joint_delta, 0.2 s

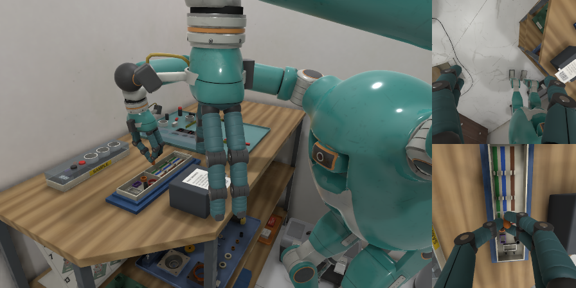R joints 122 52 -82 66 102 -100 -98, 604 -186 86, -15 -7 -99, -76 65 6, 0, tips 0 -8 145, 12 8 146, -12 8 146. L joints 156 75 -102 83 -60 103 -51, 522 263 288, 0 0 -100, 0 -100 0, 126, tips 0 75 145, 12 -74 147, -12 -74 147. Torso joints 355. Base. Camera 593 555 462, -22 -88 -42, -97 23 3

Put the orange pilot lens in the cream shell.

R504429497385484493462500t500505498i500497499m500496499 B500500500
